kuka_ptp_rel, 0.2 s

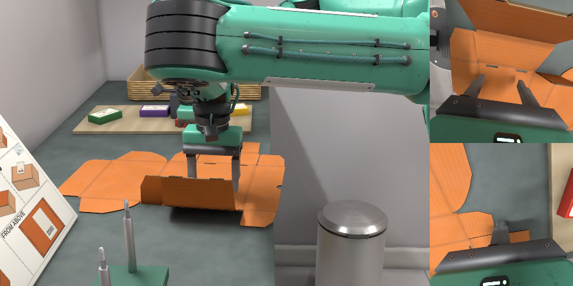R joints 87 29 -104 81 86 -77 45, 669 -176 13, 1 -8 -100, 14 -99 8, 0. L joints 99 27 -116 107 -89 67 -4, 525 85 42, 0 1 -100, 99 13 0, 75. Torso joints 608. Base. Camera 194 1019 518, 31 -88 -36, -95 -32 -3

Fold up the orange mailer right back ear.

L: PTP_REL {A1 -1.58, A2 -0.39, A3 -0.68, A4 -0.64, A5 -1.48, A6 -1.02, A7 0.48}
